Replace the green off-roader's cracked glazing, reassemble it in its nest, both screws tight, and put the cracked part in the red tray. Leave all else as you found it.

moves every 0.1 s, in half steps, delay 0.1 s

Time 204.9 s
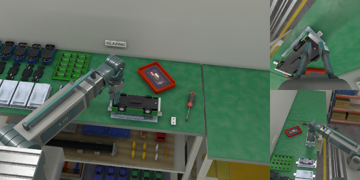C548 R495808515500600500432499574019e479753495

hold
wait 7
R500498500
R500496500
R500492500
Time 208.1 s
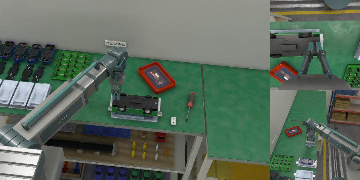C548 R498802514500598478400500503008e483749505

R504498506461438495500
R502498506461438489500
R500498506459440485500
R497500508458442481500
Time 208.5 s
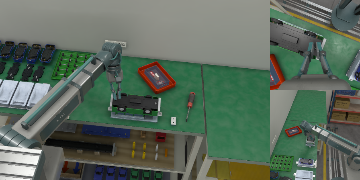C548 R498802514515590460406501467008e478752515

R497500508458444477500
R495502508460446473500
R495502506459448469500
R493504507463452467500
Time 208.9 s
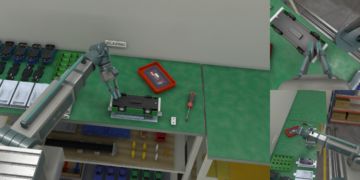C548 R498802516541575448422500438008e465759522

R491506507465456465500
R490508505469460462500
R490508503471464462500
R490508503475468462500
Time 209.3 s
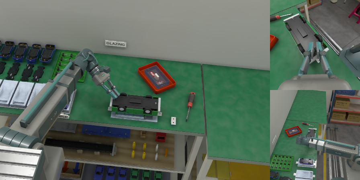C548 R496803517568552449440500420008e451770523

R492508503477472464500
R492510503481478465500
R492510503484484471500
R494508500490490481500
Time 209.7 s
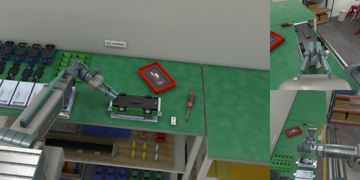C548 R495805517584530455453500412008e441782519

hold
R500502500
hold
hold
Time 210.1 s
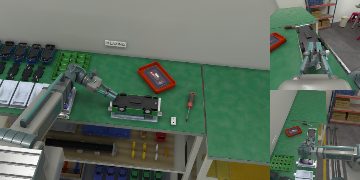C548 R494806517588523457456500410008e438787518

hold
hold
hold
R502500498
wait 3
R500504500
R500508500
